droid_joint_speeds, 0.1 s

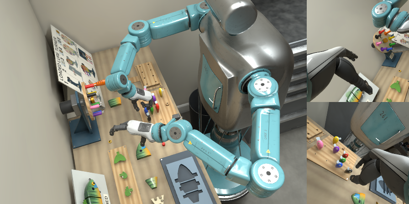R joints 91 9 -89 70 115 -98 -110, 435 -25 132, 11 1 -99, -99 13 -11, 17, tips 15 25 124, 15 69 126, 6 43 74. L joints 82 67 -73 124 47 -39 44, 535 186 264, 45 -25 -86, -74 43 -51, 96, tips 15 12 123, 21 -106 124, 4 -106 125. Torso joints 333. Base. Camera 550 783 1182, -13 -61 -78, -95 29 -8

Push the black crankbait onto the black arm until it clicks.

[-0.18, -0.22, -0.06, -0.28, -0.02, -0.20, -0.37, 0.83, 0.000, 0.000, 0.000, 0.000, 0.000, 0.000, 0.000, 0.000, 0.000, 0.00, 0.00, 0.00, 0.00, 0.00, 0.00, 0.00, 0.00, 0.000, 0.000, 0.000, 0.000, 0.000, 0.000, 0.000, 0.000, 0.000, 0.000, 0.000, 0.000, 0.00]
